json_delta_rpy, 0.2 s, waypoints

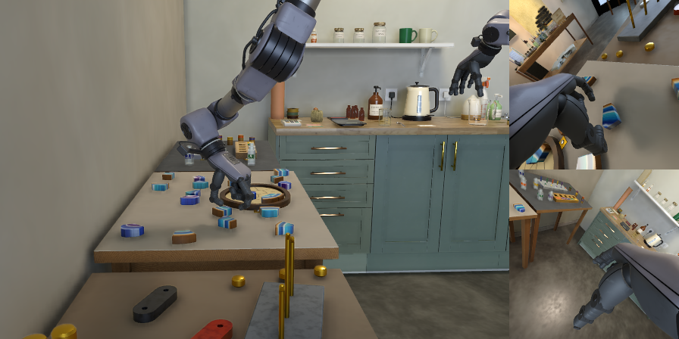R 343 -357 302, 0 0 -100, 100 0 0, 96, tips 15 -12 123, 26 105 124, 5 106 125, -16 106 122, -40 102 103. L 183 446 41, 0 0 -100, 70 71 0, 30, tips 16 -15 109, 24 -77 110, 5 -43 74, -11 -40 66, -27 -38 59. Base. Camera -933 742 375, 93 -30 -20, -30 -95 0

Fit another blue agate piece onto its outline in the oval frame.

{"right": {"position": {"x": 0.3, "y": -0.4, "z": 0.3}, "rotation": {"roll": -0.1, "pitch": -0.1, "yaw": 0.0}}, "left": {"position": {"x": -8.8, "y": 9.8, "z": -3.7}, "rotation": {"roll": 0.0, "pitch": -0.1, "yaw": 1.2}, "grip": 0.32, "thumb": {"thumb_x": -0.8, "thumb_y": -0.1, "thumb_z": 0.0}, "index": {"index_x": -0.3, "index_y": 0.1, "index_z": 0.0}, "middle": {"middle_x": 0.0, "middle_y": -0.2, "middle_z": -0.6}, "ring": {"ring_x": 0.0, "ring_y": 0.0, "ring_z": 0.1}, "little": {"little_x": -0.1, "little_y": -0.2, "little_z": -0.1}}, "base": {"forward": 0.1, "left": 0.0, "turn_left": 0.0}}
